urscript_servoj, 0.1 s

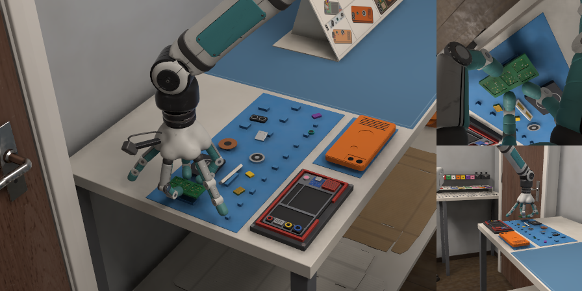R joints -32 70 62 1 49 111, 634 357 29, -1 0 -100, 18 -98 -1, 35, tips 0 -26 133, 105 -34 135, 15 21 133, -15 21 133, -104 -34 137. Torso joints 818. Base. Camera -211 1068 874, 60 -57 -57, -72 -69 -6
servoj([-0.5519, 1.2141, 1.0777, 0.0114, 0.8501, 1.9324])
rq_move(198)
set_thumb([0.000, -0.026, 0.133])
set_index([0.105, -0.034, 0.135])
set_middle([0.015, 0.021, 0.133])
set_ring([-0.015, 0.021, 0.133])
set_little([-0.104, -0.034, 0.137])
set_torso([0.818])
set_base([0.000, 0.000, 0.0000])

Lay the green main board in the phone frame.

servoj([-0.5534, 1.1855, 1.1283, 0.0116, 0.8281, 1.9336])
rq_move(222)
set_thumb([0.000, -0.023, 0.132])
set_index([0.106, -0.034, 0.135])
set_middle([0.014, 0.019, 0.132])
set_ring([-0.014, 0.019, 0.132])
set_little([-0.108, -0.035, 0.133])
